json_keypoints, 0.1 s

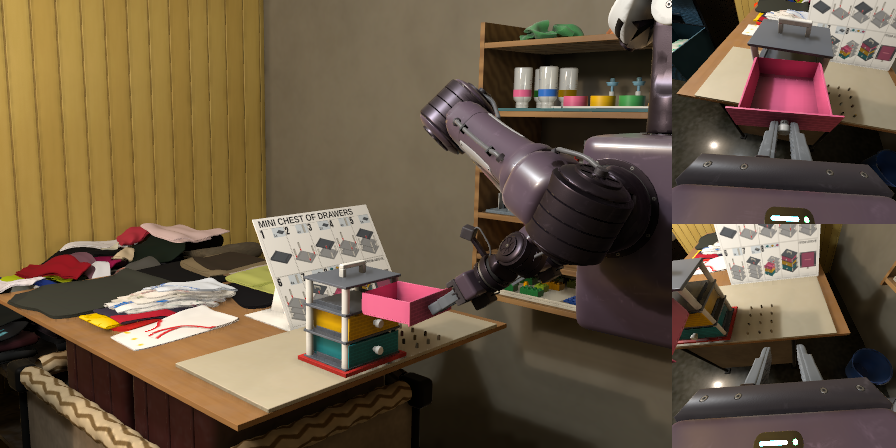R 496 -320 173, 79 1 -61, 0 -100 -1, 36. L 487 -56 169, 79 9 -60, 11 -99 0, 16. Base. Camera -321 1008 554, 71 -69 -17, -70 -72 0
{"right": {"points": [401.3, -320.7, 246.4, 496.0, -291.5, 173.0, 496.0, -347.8, 172.3]}, "left": {"points": [392.3, -66.8, 241.6, 489.2, -74.5, 169.0, 485.4, -38.4, 169.1]}, "base": [0.0, 0.0, 0.000]}

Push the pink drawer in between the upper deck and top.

{"right": {"points": [401.6, -320.5, 246.3, 496.2, -291.4, 172.9, 496.2, -347.7, 172.2]}, "left": {"points": [406.5, -65.5, 241.5, 502.7, -65.4, 169.2, 500.6, -45.1, 169.2]}, "base": [-0.1, 0.0, 0.000]}
